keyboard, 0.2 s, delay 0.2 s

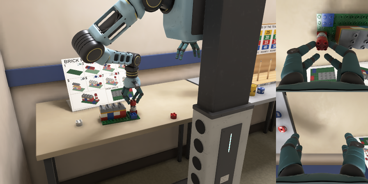R 293 254 1276, 0 100 0, -91 0 -42, 112, tips 19 -66 131, 19 66 131, -19 66 131, -19 -66 131. L -39 435 1051, -3 100 9, -95 0 -31, 27, tips 18 21 130, 19 -22 131, -19 -13 129, -19 14 129. Base. Camera 510, -1 35 94, 100 2 0

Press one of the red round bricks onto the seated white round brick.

L> d1 f1 x17 thumb 0 -2 0 index 0 2 -1 middle 0 1 1 ring 0 -1 1
